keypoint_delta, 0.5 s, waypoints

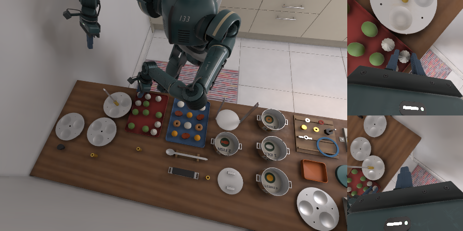R -462 587 632, -39 86 -32, -61 2 80, 0. L -250 796 468, -47 87 -15, -30 0 95, 32. Base. Camera 833, -5 93 37, 100 6 0

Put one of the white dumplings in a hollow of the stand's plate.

R500500500 L482445425509499529481499533 B500500500
